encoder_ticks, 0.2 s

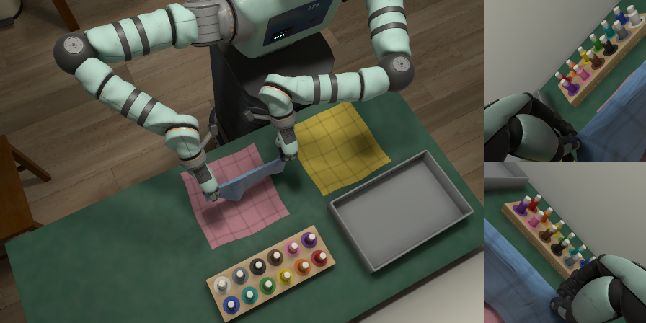R joints -43 97 36 133 74 -53 65, 374 -383 152, -1 1 -100, 100 2 -1, 0, tips 17 39 101, 18 49 105, 7 48 105. L joints 96 2 -76 96 94 -128 155, 374 -165 153, -1 0 -100, -100 -2 1, 0, tips 17 -38 103, 18 -46 107, 4 -29 98. Torso joints 227. Base. Camera 684 -458 1152, -32 17 -93, 44 90 1
1559,3154,2459,3564,2886,1448,2790,0,17,39,101,18,49,105,7,48,105,3139,2076,1180,3138,3119,594,3814,0,17,-38,103,18,-46,107,4,-29,98,227,0,0,2048

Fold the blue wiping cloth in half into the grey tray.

1675,3098,2387,3572,2924,1374,2764,0,18,67,82,16,24,92,5,36,98,3145,2076,1181,3139,3127,589,3819,0,19,-72,80,15,-17,89,4,-29,98,225,0,0,2048
